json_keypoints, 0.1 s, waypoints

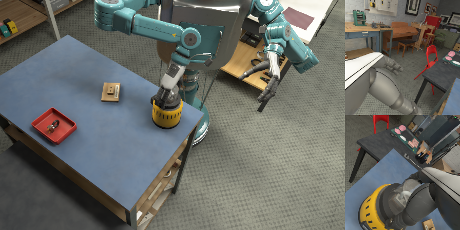R 504 -126 132, -2 2 -100, 80 -60 -3, 79, tips 14 0 125, 21 94 126, 3 94 125. L 500 151 216, 38 -67 -64, -87 -50 0, 90, tips 15 6 124, 21 -99 126, 4 -99 126. Base. Camera 1117 -178 851, -60 7 -80, -2 99 10
{"right": {"points": [505.8, -128.2, 251.5, 464.1, -96.4, 132.8, 543.5, -155.4, 130.3], "thumb": [13.9, 0.3, 124.7], "index": [20.8, 94.1, 126.0], "middle": [3.4, 94.3, 125.0]}, "left": {"points": [453.4, 231.4, 292.7, 451.8, 123.9, 216.0, 547.3, 179.1, 215.9], "thumb": [14.8, 5.9, 124.4], "index": [20.8, -99.4, 125.6], "middle": [4.5, -99.4, 125.5]}, "base": [0.0, 0.0, 0.000]}

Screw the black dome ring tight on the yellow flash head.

{"right": {"points": [506.1, -129.0, 251.7, 466.1, -98.9, 133.0, 541.1, -154.7, 130.5], "thumb": [13.9, -0.7, 124.7], "index": [20.9, 95.1, 126.0], "middle": [3.5, 95.4, 125.0]}, "left": {"points": [453.7, 230.7, 292.2, 452.2, 123.4, 215.5, 547.3, 178.3, 215.4], "thumb": [14.9, 5.2, 124.3], "index": [21.7, -98.6, 125.5], "middle": [4.5, -99.6, 125.5]}, "base": [0.3, 0.4, 0.000]}
